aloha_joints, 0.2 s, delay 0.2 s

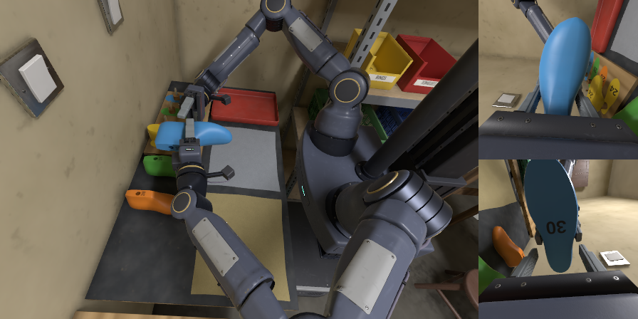R joints 30 58 32 90 57 55 -47, 550 -34 970, 17 99 0, 1 0 100, 77. L joints 44 73 60 97 27 32 -30, 526 -8 973, 18 -98 0, 0 0 -100, 62. Torso joints 492. Base. Camera 423 419 1414, -6 -62 -78, -99 -4 10
[0.762, 1.281, 1.053, 1.700, 0.464, 0.566, -0.524, 0.57, 0.530, 1.015, 0.554, 1.577, 0.990, 0.968, -0.817, 0.70, 0.492, 0.000, 0.000, 0.000]

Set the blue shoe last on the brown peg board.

[0.762, 1.281, 1.054, 1.701, 0.464, 0.567, -0.525, 0.48, 0.471, 1.047, 0.567, 1.559, 1.008, 0.909, -0.816, 0.34, 0.492, 0.000, 0.000, 0.000]
